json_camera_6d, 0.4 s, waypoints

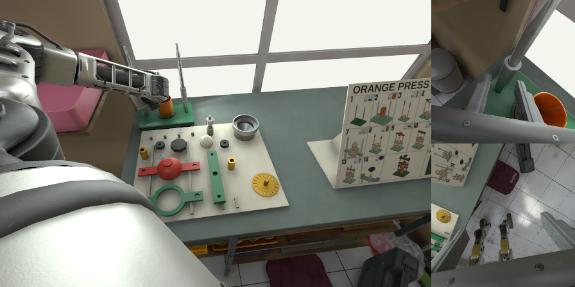R 466 -8 185, 0 67 74, 75 49 -44, 110. L -263 -150 732, -49 0 87, 75 -50 43, 36. Base. Head 41 48. Camera 539, 0 -67 -74
{"right": {"position": [0.466, -0.008, 0.185], "rotation": [0.661, -0.559, 0.501, 0.751, 0.493, -0.440], "gripper": 0.110}, "left": {"position": [-0.263, -0.150, 0.732], "rotation": [-0.437, -0.866, -0.243, 0.753, -0.500, 0.428], "gripper": 0.036}, "base": [0.000, 0.000, 0.000], "head": [0.722, 0.837]}

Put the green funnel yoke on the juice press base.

{"right": {"position": [0.466, -0.008, 0.185], "rotation": [0.661, -0.559, 0.501, 0.751, 0.493, -0.440], "gripper": 0.110}, "left": {"position": [-0.244, -0.124, 0.694], "rotation": [-0.620, -0.730, -0.288, 0.557, -0.668, 0.494], "gripper": 0.036}, "base": [0.000, 0.000, 0.000], "head": [0.721, 0.837]}
